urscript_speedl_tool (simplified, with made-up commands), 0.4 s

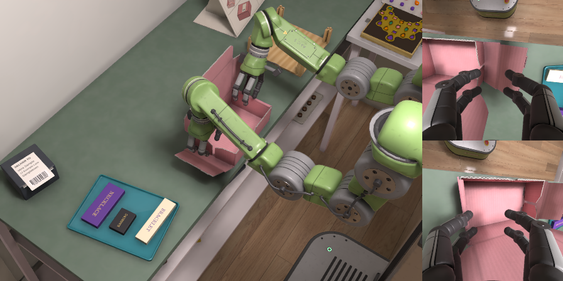R 144 1251 1121, -20 92 -35, -47 -40 -79, 56, tips 18 -43 148, 18 29 146, -18 30 146, -18 -39 149. L 21 1222 912, 8 99 14, -50 16 -85, 42, tips 19 29 146, 18 -29 147, -18 -28 147, -18 29 146. Base. Camera 1365, 2 80 60, 100 -3 0

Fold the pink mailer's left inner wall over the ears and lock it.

right: speedl(in_tool([0.009, 0.054, 0.162, 0.98, 0.00, 0.00]), a=5)
right: rq_move(160)
right: set_thumb([0.001, 0.011, -0.002])
right: set_index([0.000, 0.007, 0.001])
right: set_middle([0.000, 0.008, 0.001])
right: set_ring([0.000, 0.008, -0.003])
left: speedl(in_tool([0.007, 0.240, 0.019, 0.74, -0.01, 0.00]), a=5)
left: rq_move(170)
left: set_thumb([0.000, 0.000, 0.000])
left: set_index([0.000, 0.000, 0.000])
left: set_middle([0.000, 0.000, 0.000])
left: set_ring([0.000, 0.000, 0.000])
set_base([0.000, 0.000, 0.000])
